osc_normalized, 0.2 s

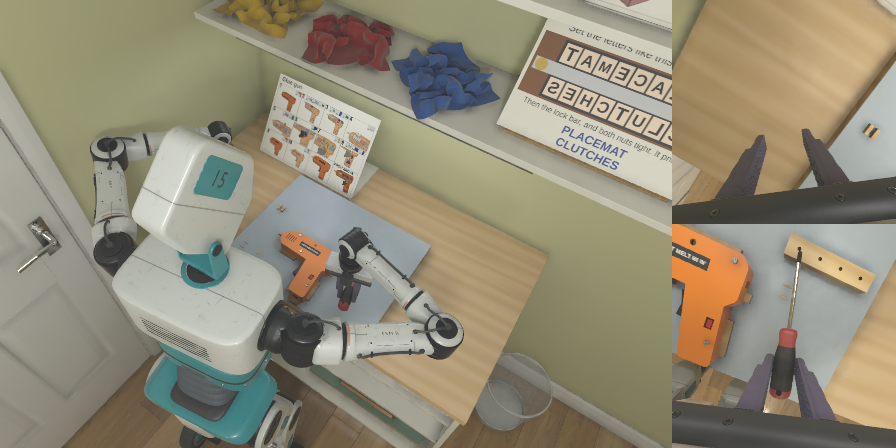R 334 -237 91, 0 0 -100, 10 -99 0, 33. L 515 270 92, 0 0 -100, 53 -85 0, 55. Base. Camera -336 -453 1342, 56 22 -79, 42 -91 4

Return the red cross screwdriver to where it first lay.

[0.253, 0.107, 0.005, 0.002, 0.004, 0.388, 0.65, 0.000, 0.000, 0.000, 0.000, 0.000, 0.000, 0.15, 0.000, 0.000, 0.000]
